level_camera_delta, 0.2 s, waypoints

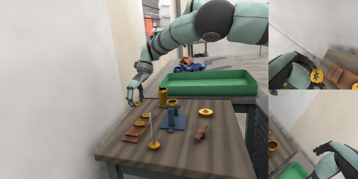R 211 97 952, 0 100 0, -96 0 30, 81, tips 13 -10 103, 18 89 104, 3 90 105. L -25 248 602, -2 100 -1, 66 2 75, 35, tips 13 -14 105, 18 -62 105, 3 -62 105. Camera 391, -4 31 95, 99 14 0

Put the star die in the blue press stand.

R500500500500500500500 L534498516499517499485t500494499i500504499m500501500
